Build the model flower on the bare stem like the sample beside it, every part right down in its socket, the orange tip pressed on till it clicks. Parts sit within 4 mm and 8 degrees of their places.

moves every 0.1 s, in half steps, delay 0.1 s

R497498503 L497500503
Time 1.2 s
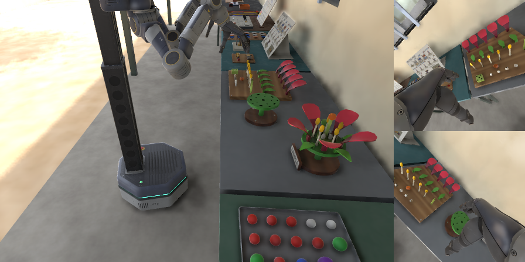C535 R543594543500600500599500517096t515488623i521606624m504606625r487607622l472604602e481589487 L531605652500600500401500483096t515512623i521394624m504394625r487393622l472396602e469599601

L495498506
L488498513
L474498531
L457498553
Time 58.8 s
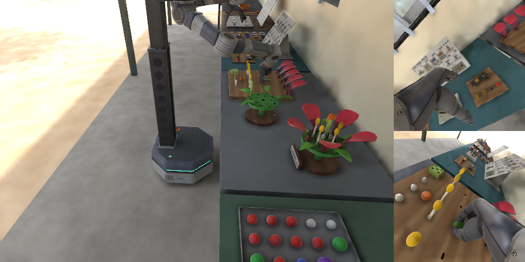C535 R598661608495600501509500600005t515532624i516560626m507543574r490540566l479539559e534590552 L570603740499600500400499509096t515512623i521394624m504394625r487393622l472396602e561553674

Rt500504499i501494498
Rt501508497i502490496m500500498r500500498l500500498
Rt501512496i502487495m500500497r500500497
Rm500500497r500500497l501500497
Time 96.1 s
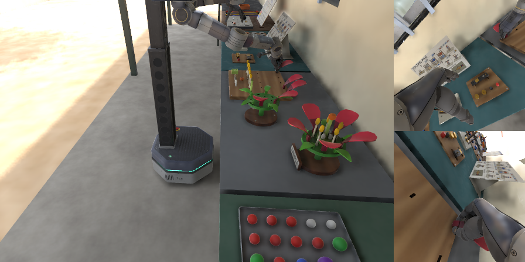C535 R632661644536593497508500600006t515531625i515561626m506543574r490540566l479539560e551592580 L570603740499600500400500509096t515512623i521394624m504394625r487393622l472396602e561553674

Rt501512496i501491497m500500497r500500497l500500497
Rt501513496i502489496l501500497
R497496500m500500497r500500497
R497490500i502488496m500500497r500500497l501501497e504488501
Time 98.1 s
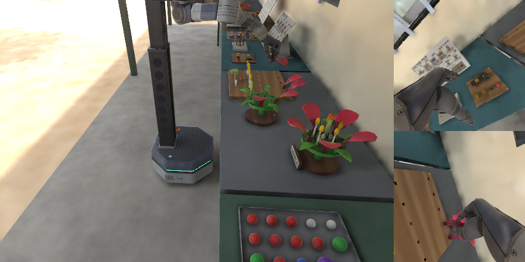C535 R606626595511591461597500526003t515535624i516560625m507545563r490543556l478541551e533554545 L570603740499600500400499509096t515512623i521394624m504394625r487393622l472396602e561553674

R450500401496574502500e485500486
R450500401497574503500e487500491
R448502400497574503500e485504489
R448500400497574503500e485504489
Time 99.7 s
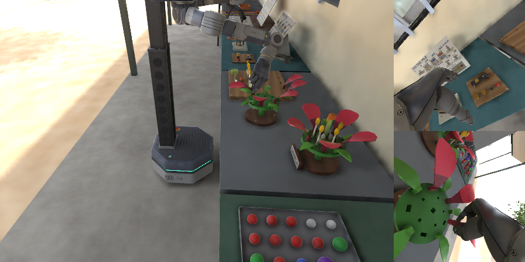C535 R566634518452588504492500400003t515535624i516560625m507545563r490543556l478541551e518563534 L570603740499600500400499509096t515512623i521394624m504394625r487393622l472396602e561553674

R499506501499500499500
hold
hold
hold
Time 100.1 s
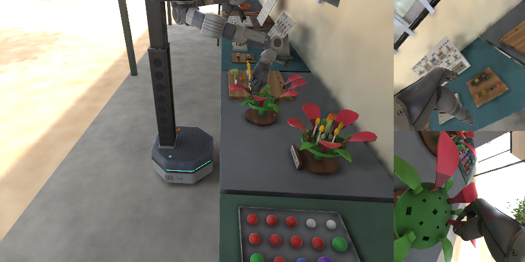C535 R566636517452588504491499400003t515535624i516560625m507545563r490543556l478541551e518565534 L570603740499600500400500509096t515512623i521394624m504394625r487393622l472396602e561553674

hold
R499498504
R500498506
hold
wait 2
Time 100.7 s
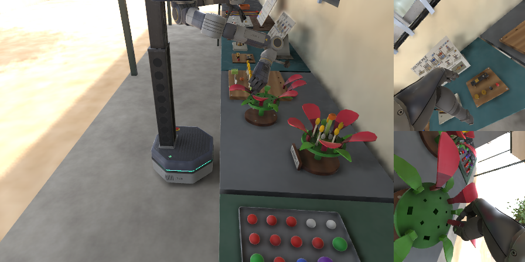C535 R566636518453588504491499400003t515535624i516560625m507545563r490543556l478541551e518565534 L570603740499600500400499509096t515512623i521394624m504394625r487393622l472396602e561553674

hold
Rt502511496i501490497
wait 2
R497498503500500503500
R497498503500500506500
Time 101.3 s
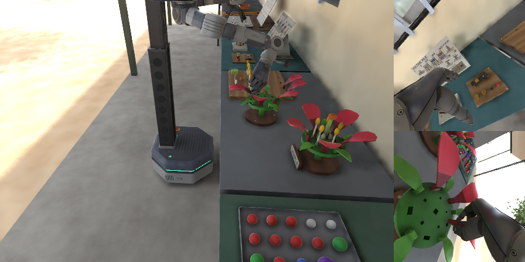C535 R566636518453588504491499400002t516535624i516560625m507545563r490543556l478541551e518565534 L570603740499600500400499509096t515512623i521394624m504394625r487393622l472396602e561553674

R499498504500500511500
R500500503501500517500
R500500503499500518500
R497500503499500521500
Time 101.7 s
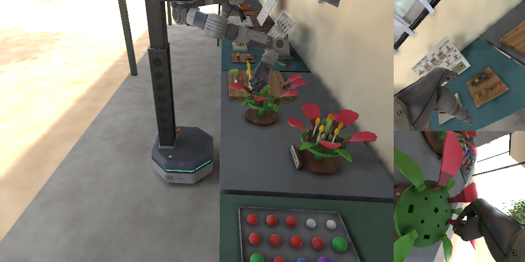C535 R566637518445584504491499400002t516535624i516560625m507545563r490543556l478541551e522566537 L570603740499600500400500509096t515512623i521394624m504394625r487393622l472396602e561553674

R497500503499500521500
R497500503499500521500
R499500501499500521500
R500500503499500518500t500509497
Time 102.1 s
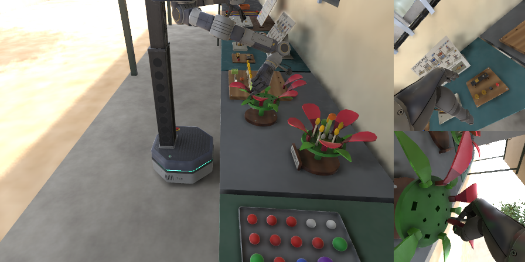C535 R565637518433574504491498400002t516536624i515560625m507545563r490543556l478541551e529569541 L570603740499600500400499509096t515512623i521394624m504394625r487393622l472396602e561553674

R499500504499500513500
R497500503499500507500
R496498502500500503500
hold
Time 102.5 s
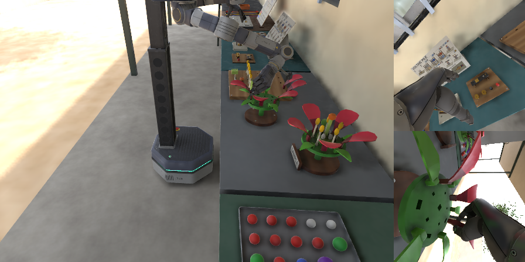C535 R565637518425566504491496400003t516535624i516560625m507545563r490543556l478541551e534571545 L570603740499600500400499509096t515512623i521394624m504394625r487393622l472396602e561553674

R499498501
hold
hold
hold
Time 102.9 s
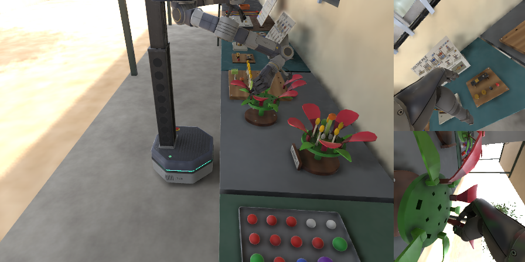C535 R565637518425566504491496400003t516535624i516560625m507545563r490543556l478541551e534571545 L570603740499600500400499509096t515512623i521394624m504394625r487393622l472396602e561553674

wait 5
R497500503500496500500
R494502503500490500500
R494502503500490500500e497492497
R494502503500492500500
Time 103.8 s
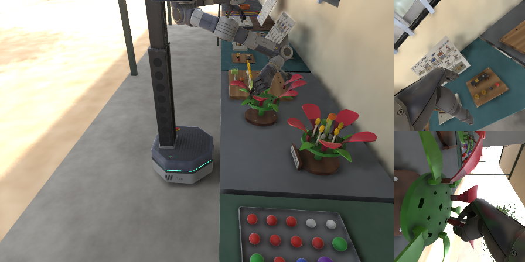C535 R565637518425566501496497400003t516535624i516560625m507545563r490543556l478541551e533570544 L570603740499600500400499509096t515512623i521394624m504394625r487393622l472396602e561553674

R497500503
R499498501501498499500
hold
R497498503500500500500
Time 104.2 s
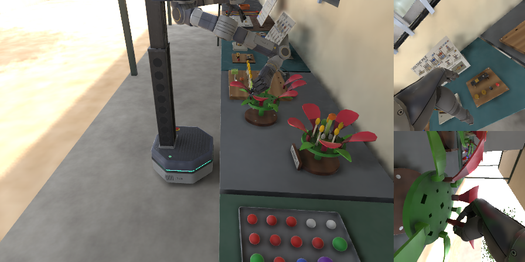C535 R565638518425566499499497400003t516535624i516560625m507545563r490543556l478541551e532570544 L570603740499600500400499509096t515512623i521394624m504394625r487393622l472396602e561553674

R497498503
hold
Rt499510497i502489496
hold
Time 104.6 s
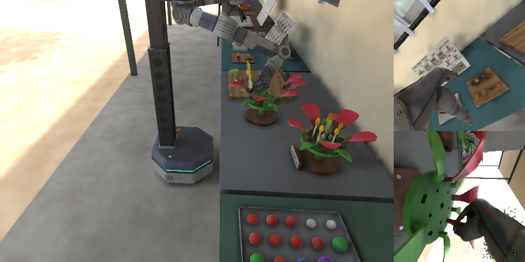C535 R565638518425566499499497400003t516535624i516560625m507545563r490543556l478541551e532570544 L570603740499600500400499509096t515512623i521394624m504394625r487393622l472396602e561553674

hold
hold
hold
hold
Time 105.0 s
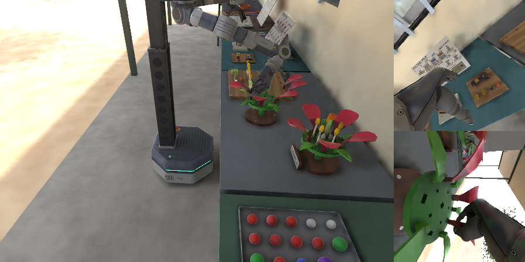C535 R565638518425566499499497400003t514535624i516560625m507545563r490543556l478541551e532570544 L570603740499600500400499509096t515512623i521394624m504394625r487393622l472396602e561553674

R497498500
hold
R499500499t502510497
hold
hold
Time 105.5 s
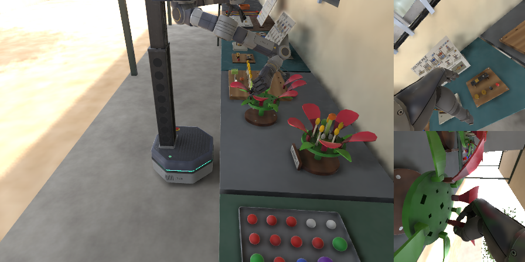C535 R565638518425566499499497400003t515535624i516560625m507545563r490543556l478541551e532570544 L570603740499600500400499509096t515512623i521394624m504394625r487393622l472396602e561553674

hold
hold
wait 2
R499500501
R499502501
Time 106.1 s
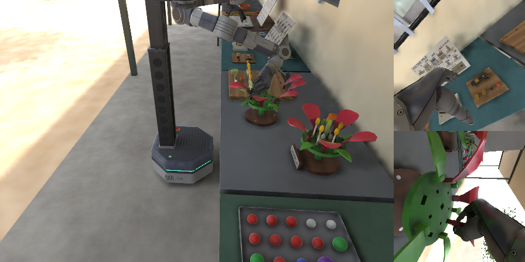C535 R565638518425566499499497400003t515535624i516559625m507545563r490543556l478541551e532570544 L570603740499600500400499509096t515512623i521394624m504394625r487393622l472396602e561553674

R499504501
hold
R499502501497504500500
R501502501497508500500
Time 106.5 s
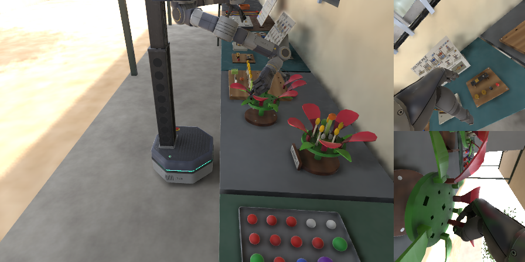C535 R565639518425566499498497400003t515535624i516559625m507545563r490543556l478541551e533571544 L570603740499600500400499509096t515512623i521394624m504394625r487393622l472396602e561553674

R503500503497508500500
R501500501494508500500
R500500503
hold
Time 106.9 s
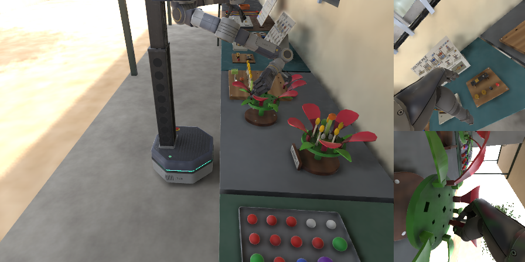C535 R566640518425566502492494401003t515535624i516559625m507545563r490543556l478541551e535573547 L570603740499600500400499509096t515512623i521394624m504394625r487393622l472396602e561553674

hold
hold
hold
hold
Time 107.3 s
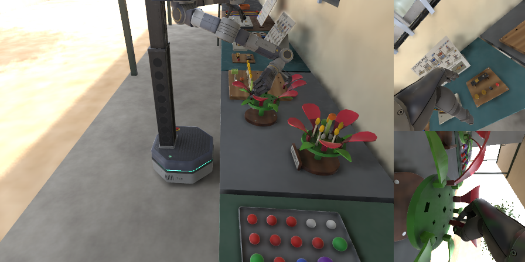C535 R566640518425566502492494401003t515535624i516559625m507545563r490543556l478541551e535573547 L570603740499600500400500509096t515512623i521394624m504394625r487393622l472396602e561553674

R499502501500502503500
R501504501500502506500
R501508501502502507500
R500508500500502506500
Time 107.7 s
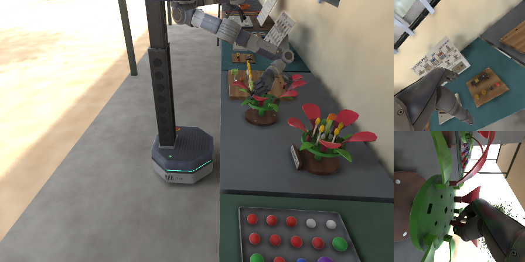C535 R566641518423564503491494401003t515535624i516559625m507545563r490543556l478541551e537574548 L570603740499600500400500509096t515512623i521394624m504394625r487393622l472396602e561553674

R499506501500500503500
R497504503
hold
Rt502511497i501490497
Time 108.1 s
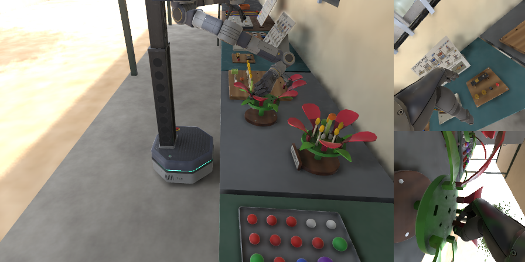C535 R566642518422562503491494401003t515535624i516560625m507545563r490543556l478541551e538576551 L570603740499600500400499509096t515512623i521394624m504394625r487393622l472396602e561553674

hold
hold
hold
hold
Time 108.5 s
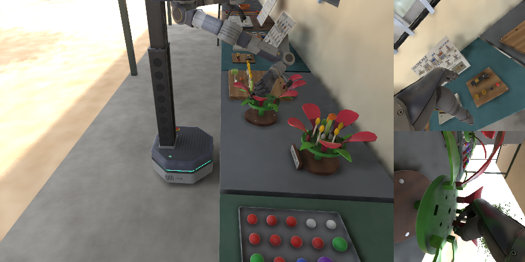C535 R566642518422562503491494401003t515535624i516560625m507545563r490543556l478541551e538576551 L570603740499600500400499509096t515512623i521394624m504394625r487393622l472396602e561553674

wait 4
Rt502505499i501495499
R497498500t500501500i500499500
Rt500499500i500501500
R499496501t500497500i500503500
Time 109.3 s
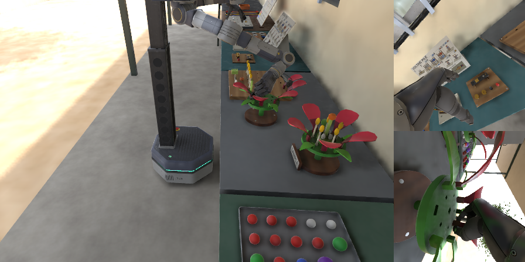C535 R566642518422562503491494401004t515534624i516561626m507545563r490543556l478541551e538576551 L570603740499600500400499509096t515512623i521394624m504394625r487393622l472396602e561553674

R506490500t501497500i500504500
R513480501t500493500i499506500m500500502r500499502l500499502
R512476505500500497500i499504500m500499505r500496503l501497503
R512472511500500494500m500499504r500499505l501498505
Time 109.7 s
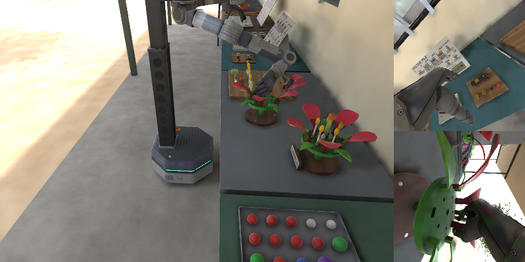C535 R569639518422562503491494401012t515528625i515566626m507545564r490542557l478541552e540575552 L570603740499600500400499509096t515512623i521394624m504394625r487393622l472396602e561553674

R521458522498500487500m500499506r500499503
R534446537498500479500m500500505r500501505
R546458548498500470500m500500505l500500502e504458501
R554476553497498468500
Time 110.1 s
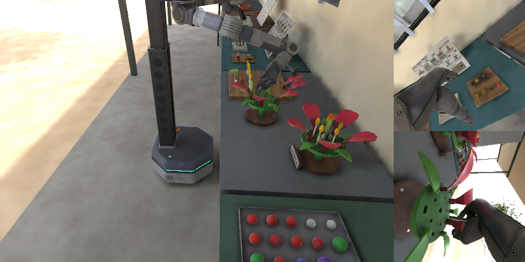C535 R574632522428570503491494401015t515526624i515568626m507543570r490541561l479539556e539570550 L570603740499600500400499509096t515512623i521394624m504394625r487393622l472396602e561553674

R557488556499498466500m500500502r500500502l500500502
R557492556500500465500
R556494555497500465500l501500502
R556496555497498465500r500499501
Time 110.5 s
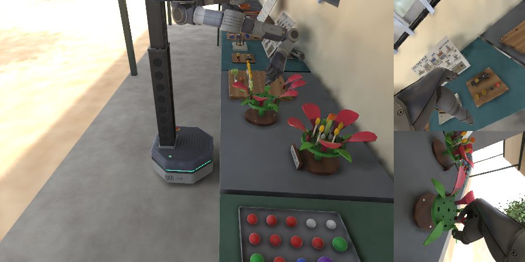C535 R589629535451587501490495401015t515526624i515568626m507543573r490541565l478539559e541565552 L570603740499600500400499509096t515512623i521394624m504394625r487393622l472396602e561553674

R556498555499498466500l500500501
R554498553500498465500e516496515
R556498555499498463500
R556498555499500463500
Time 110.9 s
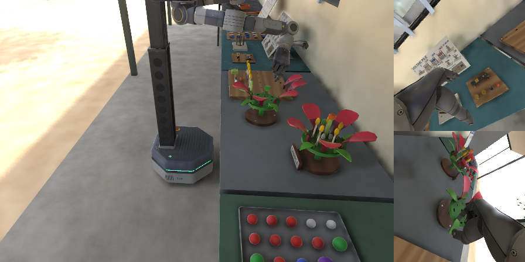C535 R601630545472596499491497401015t515526624i515568626m507543574r490540566l478539560e543564554 L570603740499600500400500509096t515512623i521394624m504394625r487393622l472396602e561553674

R554512553500500465500
R554528553499498466500
R553552552499498466500
R551572550500498467500e517542532
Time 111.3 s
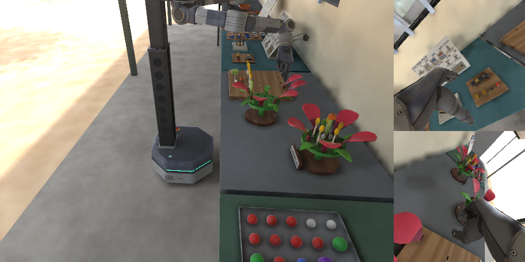C535 R614633557498600498490498400015t515526624i515568626m507543574r490540566l478539560e546567558 L570603740499600500400500509096t515512623i521394624m504394625r487393622l472396602e561553674

R540586540500498473500e515548533
R526588527499500480500e515550536
R512580514
R502564504
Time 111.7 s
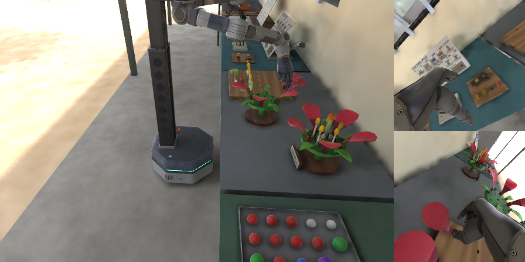C535 R625650566518598499491500400015t515526624i515568626m507543574r490540566l478539560e549577565 L570603740499600500400499509096t515512623i521394624m504394625r487393622l472396602e561553674

R497542500
R497520500
R497506500
hold
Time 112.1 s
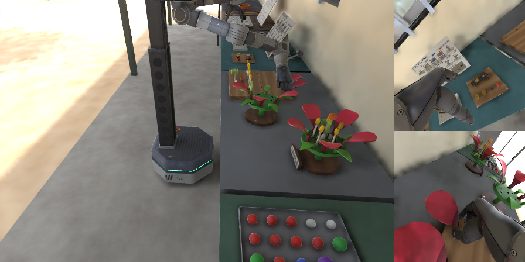C535 R625661566519598498491500400015t515526624i515568626m507543574r490540566l478539560e549583568 L570603740499600500400499509096t515512623i521394624m504394625r487393622l472396602e561553674

hold
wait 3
R496498499
hold
R497498500
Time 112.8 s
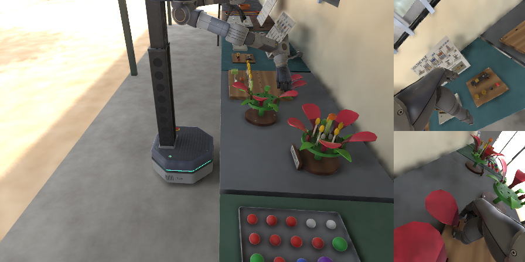C535 R625661566519598498491500400015t515526624i515568626m507543574r490540566l478539560e549583568 L570603740499600500400499509096t515512623i521394624m504394625r487393622l472396602e561553674

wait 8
Rt500506500i500494500
R497496503
Ri501494500
Rt500505500i501494500
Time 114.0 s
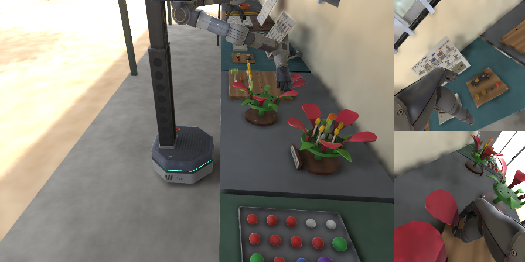C535 R625661566519598498491500400008t515530625i515563626m507543574r490540566l478539560e549583568 L570603740499600500400499509096t515512623i521394624m504394625r487393622l472396602e561553674

Rt500502500
Rt501504498i501495498l501500499
Rt501509497i501491497m500500498r500500498l501501498
Rt501512496i501489496m500500497r500500497l501500497
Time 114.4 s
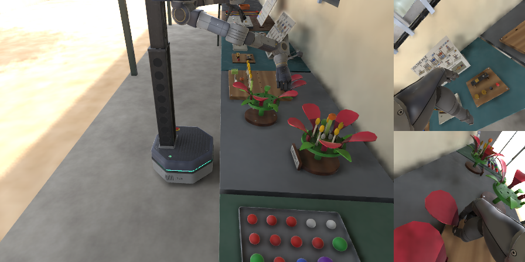C535 R625661566519598498491500400006t515531624i516560626m507543574r490540566l479539559e549583568 L570603740499600500400500509096t515512623i521394624m504394625r487393622l472396602e561553674

Rm500500497r500500497l501500497
Rt501512497i502489496m500500497r500500497
R497490500m500500497r500500497l501500497
R497476500m500500497r500500497
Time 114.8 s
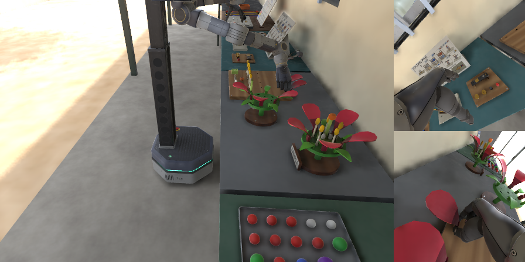C535 R625660566519598498491500400004t515533624i516559625m507544569r490540561l479539556e549583568 L570603740499600500400499509096t515512623i521394624m504394625r487393622l472396602e561553674

R497450500
R496428499501498499500m500500497r500501497l500500498e496460477
R490414490500496497500e487448464
R479412475500490497500m500500497l500501498e478446450
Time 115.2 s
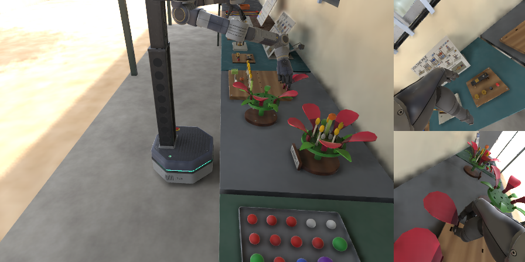C535 R625649566520598499492500400003t515533624i516559625m507544566r490540559l479539553e548577565 L570603740499600500400499509096t515512623i521394624m504394625r487393622l472396602e561553674

R459424451500480497500
R439440424500470494500m500501498r499501499l500501499
R424466408501462493500e383466391
R417486401503458491500e363476403
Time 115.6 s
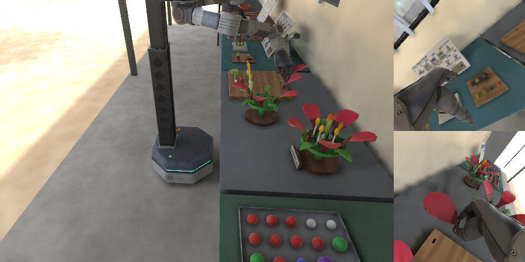C535 R616634554523597502509500400003t515533624i516559625m507544564r490541557l479540552e536567547 L570603740499600500400499509096t515512623i521394624m504394625r487393622l472396602e561553674

R414498398504456493500t502510497m500501499r500501499l500501499e348486419
R417498401504458493500e354492443
R428502413503464494500e374494465
R444504431503472494500e402498482
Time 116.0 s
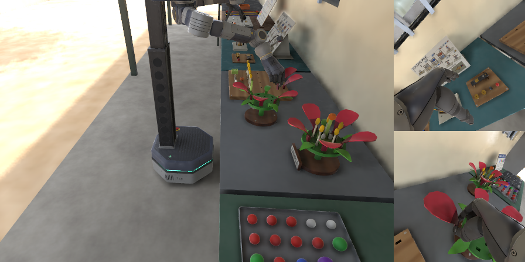C535 R598633532526596512540501408004t515534624i516559625m507546563r490542556l478541551e505562529 L570603740499600500400499509096t515512623i521394624m504394625r487393622l472396602e561553674

R466508457501482496500e442504492
R482512481500490497500e477508498
R494508495
R497506500
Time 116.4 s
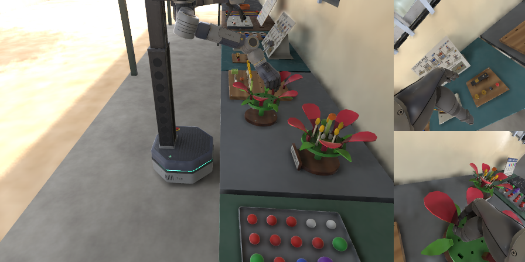C535 R592636524527595517551500414004t515534624i516559625m507546563r490542556l478541551e490562527 L570603740499600500400500509096t515512623i521394624m504394625r487393622l472396602e561553674

hold
hold
hold
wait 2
R499498504
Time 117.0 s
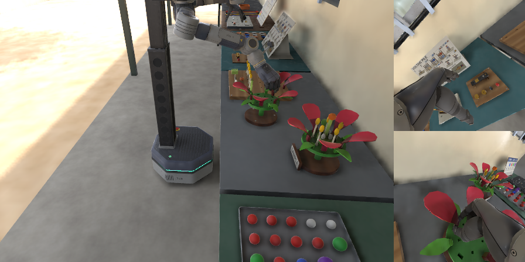C535 R592636524527595516551500414004t515534624i516559625m507546563r490542556l478541551e490563527 L570603740499600500400499509096t515512623i521394624m504394625r487393622l472396602e561553674

hold
hold
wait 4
R497500503
R497504503
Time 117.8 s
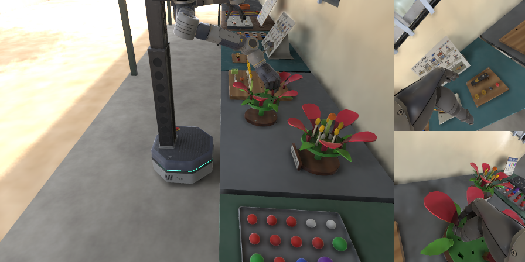C535 R592636524527595516551500414004t515534624i516559625m507546563r490542556l478541551e490563527 L570603740499600500400499509096t515512623i521394624m504394625r487393622l472396602e561553674

R496506502
R497506500
R499506501500504500500
R499506504499506501500
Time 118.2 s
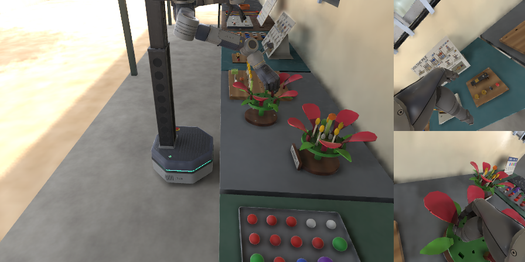C535 R592638524527595516551500414004t515534624i516559625m507546563r490542556l478541551e489564527 L570603740499600500400499509096t515512623i521394624m504394625r487393622l472396602e561553674

hold
hold
hold
hold
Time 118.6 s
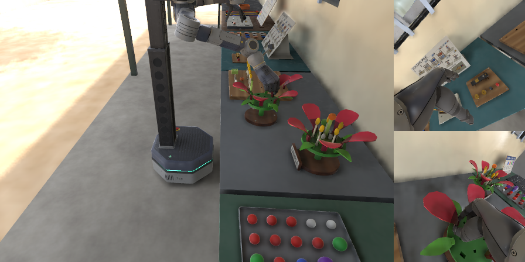C535 R592639524527595515549500413004t515534624i516559625m507546563r490542556l478541551e491565527 L570603740499600500400499509096t515512623i521394624m504394625r487393622l472396602e561553674

hold
R499498501
hold
hold
